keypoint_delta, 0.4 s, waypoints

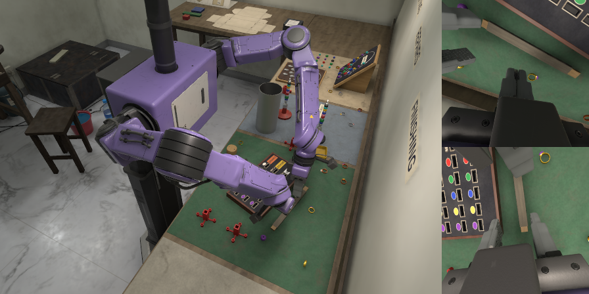R 186 821 549, 24 90 35, 78 4 -63, 45. L 256 816 602, -3 97 -25, 44 23 87, 5. Base. Camera 930, -1 70 71, 100 1 0

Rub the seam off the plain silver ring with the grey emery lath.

R514536514485518466482513462 L498539475527501536524513549
